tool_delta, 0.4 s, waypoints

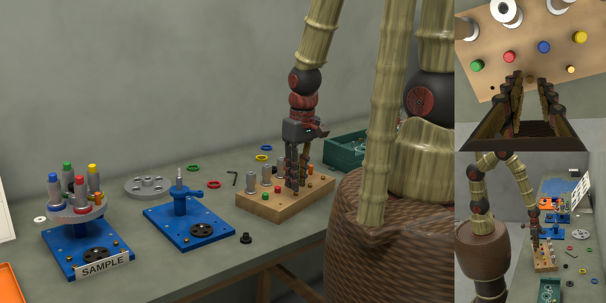R 195 535 1126, 0 100 0, 82 0 57, 22. Base. Camera 618, 0 37 93, 100 -1 0

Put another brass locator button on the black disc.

R501500522
